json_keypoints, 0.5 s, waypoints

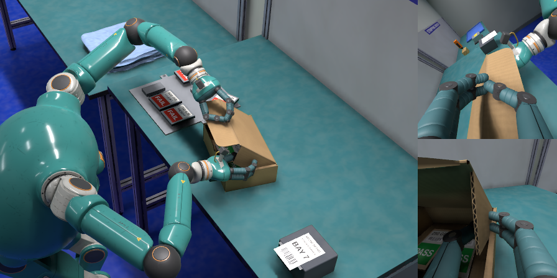R 611 -161 88, 95 21 -22, 21 -98 -2, 0, tips 0 -6 145, 12 8 145, -12 9 146. L 553 -62 190, 35 -81 -47, -84 -5 -55, 0, tips 0 3 137, 12 -6 141, -12 -5 140. Base. Camera 189 -1343 1327, 18 72 -67, 97 -22 2
{"right": {"points": [496.9, -186.1, 114.7, 609.0, -150.9, 88.4, 613.2, -170.4, 88.0], "thumb": [0.0, -5.6, 144.7], "index": [11.5, 8.3, 145.0], "middle": [-11.5, 9.2, 145.6]}, "left": {"points": [510.7, 34.9, 245.6, 544.8, -62.9, 184.1, 561.5, -61.9, 195.0], "thumb": [0.0, 2.7, 137.3], "index": [11.5, -6.0, 141.2], "middle": [-11.5, -5.2, 140.3]}, "base": [0.0, 0.0, 0.000]}

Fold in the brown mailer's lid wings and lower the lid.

{"right": {"points": [497.6, -186.7, 115.0, 609.0, -150.3, 86.7, 613.7, -171.9, 86.3], "thumb": [0.0, -8.7, 145.0], "index": [11.5, 11.5, 145.1], "middle": [-11.5, 12.6, 145.8]}, "left": {"points": [538.8, 35.7, 213.6, 559.2, -61.7, 140.4, 607.6, -58.9, 173.8], "thumb": [0.0, 33.0, 148.4], "index": [11.5, -18.5, 147.0], "middle": [-11.5, -25.9, 148.6]}, "base": [0.0, -0.1, 0.000]}
